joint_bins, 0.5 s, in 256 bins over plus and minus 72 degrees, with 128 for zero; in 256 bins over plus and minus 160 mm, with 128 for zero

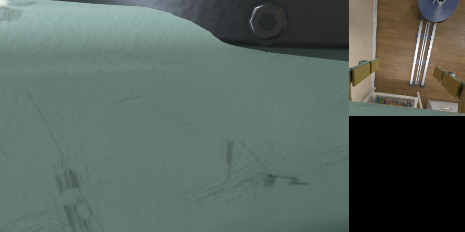R joints 24 38 115 0 27 -24, 657 -282 922, 0 0 -100, 0 100 0, 176. Torso joints 146. Base. Camera 579 -248 1164, 93 -21 -31, -21 -98 2

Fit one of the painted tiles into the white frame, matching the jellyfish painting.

128 128 128 128 128 128 255 128 208 128 128
